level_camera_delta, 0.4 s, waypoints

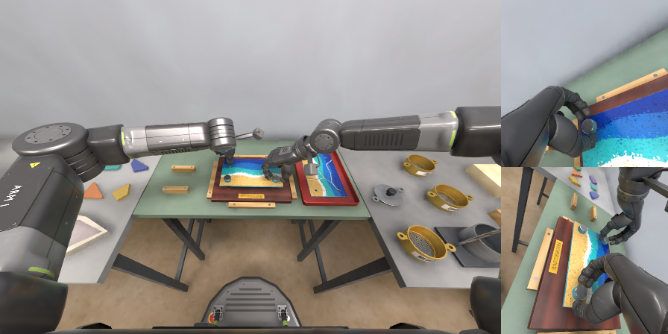R 89 456 356, 1 100 0, -93 1 36, 30, tips 15 24 124, 24 69 125, 6 69 125, -10 40 66, -22 39 60. L -80 455 443, 0 100 0, 21 0 -98, 31, tips 15 -24 124, 24 -70 125, 6 -70 125, -10 -40 66, -22 -39 60. Base. Head 0 46. Camera 523, 0 75 66, 100 0 0

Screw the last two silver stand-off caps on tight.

R502501499499422501500t500500500i500500500m500500500r500500500l501500499 L501500500499423500499t500500500i500501500m500499500r500500499l501499499 B500500500
